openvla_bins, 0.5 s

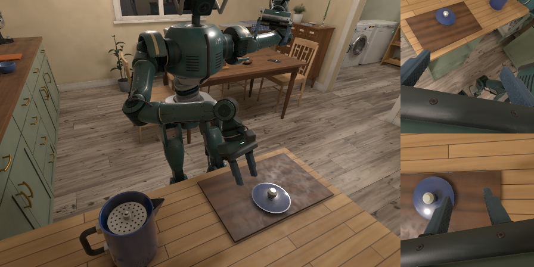R 137 127 661, 30 94 15, -80 33 -51, 50. L 288 -390 921, -29 94 -19, -95 -26 18, 110. Base. Camera 637, 3 -82 -57

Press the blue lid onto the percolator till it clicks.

198 148 178 129 103 110 115 128 128 128 128 128 128 255 128 128 128
